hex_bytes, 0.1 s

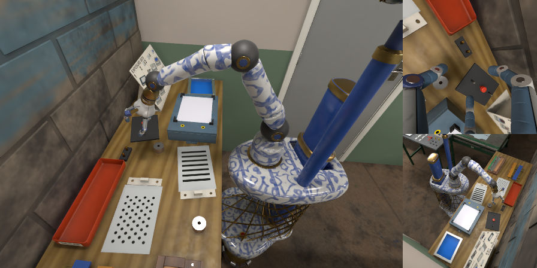R -266 594 690, -43 90 7, -35 -24 91, 82, tips 0 -54 147, 40 23 147, -40 23 147. Base. Camera 1612, 2 68 73, 100 -3 0

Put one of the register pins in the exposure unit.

86D7E98F086878E8088C08008218007DA7EB8008277E9800800800800
